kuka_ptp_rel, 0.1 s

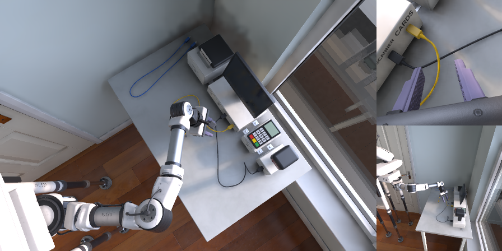R joints 32 110 -104 93 -104 81 102, 869 41 86, 43 -34 -84, -64 -77 -1, 44. Torso joints 601. Base. Camera 685 -113 1182, 9 19 -98, 89 -46 0

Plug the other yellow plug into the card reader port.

PTP_REL {A1 -1.25, A2 -0.04, A3 -0.18, A4 -0.75, A5 1.12, A6 2.32, A7 3.58}
